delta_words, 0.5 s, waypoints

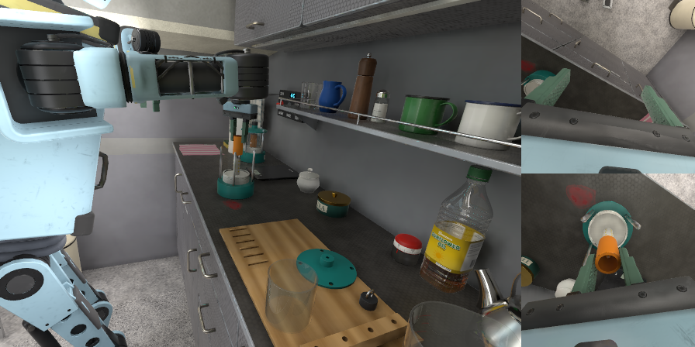R -62 196 941, 0 100 1, -88 -1 48, 34. L -383 114 978, 0 100 0, -66 0 75, 110. Base. Camera 402, 3 32 95, 100 -8 0

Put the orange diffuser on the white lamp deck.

R down 6 tipaway 0 close 4 L left 1 tipaway 0 B500500500
